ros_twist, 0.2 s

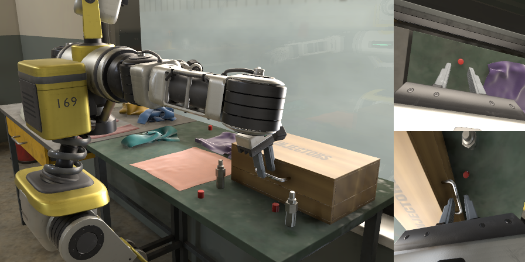R 323 -322 855, 28 0 -96, -96 1 -28, 23. L 640 290 832, 31 1 -95, 0 -100 -1, 40. Base. Camera -343 -896 1207, 59 76 -28, 78 -62 -1

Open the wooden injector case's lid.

right_twist: {linear: {x: 0.004, y: 0.001, z: -0.011}, angular: {x: 0.00, y: 0.00, z: 0.00}}
right_gripper: {position: 0.023}
left_twist: {linear: {x: 0.000, y: 0.000, z: 0.000}, angular: {x: 0.00, y: 0.00, z: 0.00}}
left_gripper: {position: 0.040}
cmd_vel: {linear: {x: 0.000, y: 0.000}, angular: {z: 0.00}}
